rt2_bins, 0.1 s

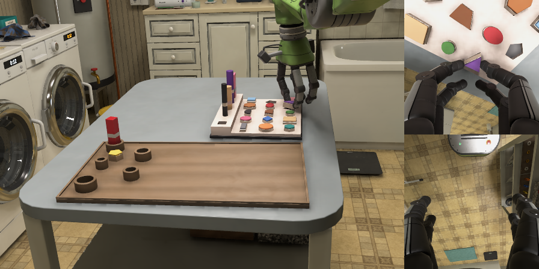R 388 -28 127, 0 0 -100, 0 100 0, 126, tips 18 -74 147, 18 74 147, -18 74 147, -18 -74 147. L 605 415 37, 7 -8 -99, 78 63 0, 24, tips 19 20 147, 18 -20 146, -18 -15 146, -18 15 146. Base. Camera -523 235 401, 87 33 -37, 34 -94 -5

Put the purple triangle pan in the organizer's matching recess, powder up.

0 128 128 128 128 128 128 0 128 128 128 128 128 128 128 128 128 128 128 128 128 127 128 128 128 128 238 128 128 128 128 128 128 128 128 128 128 128 128 128 128 128
